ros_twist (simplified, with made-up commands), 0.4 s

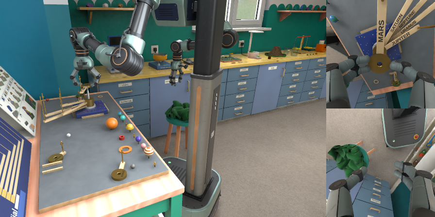R 174 -254 46, 0 -4 -100, 13 99 -3, 60, tips 0 -39 146, 12 38 146, -12 38 146. L 370 338 144, 0 0 -100, 84 55 0, 39, tips 0 27 130, 12 -29 131, -12 -28 131. Base. Camera -461 1078 477, 45 -81 -39, -87 -49 1

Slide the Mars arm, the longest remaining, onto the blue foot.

right_twist: {linear: {x: 0.000, y: 0.000, z: 0.000}, angular: {x: 0.00, y: 0.00, z: 0.00}}
right_gripper: {position: 0.060}
right_thumb: {thumb_x: 0.000, thumb_y: 0.000, thumb_z: 0.000}
right_index: {index_x: 0.000, index_y: 0.000, index_z: 0.000}
right_middle: {middle_x: 0.000, middle_y: 0.000, middle_z: 0.000}
left_twist: {linear: {x: -0.002, y: -0.001, z: -0.057}, angular: {x: 0.00, y: 0.00, z: 0.00}}
left_gripper: {position: 0.024}
left_thumb: {thumb_x: 0.000, thumb_y: 0.000, thumb_z: 0.000}
left_index: {index_x: 0.000, index_y: 0.000, index_z: 0.000}
left_middle: {middle_x: 0.000, middle_y: 0.000, middle_z: 0.000}
cmd_vel: {linear: {x: 0.000, y: 0.000}, angular: {z: 0.000}}
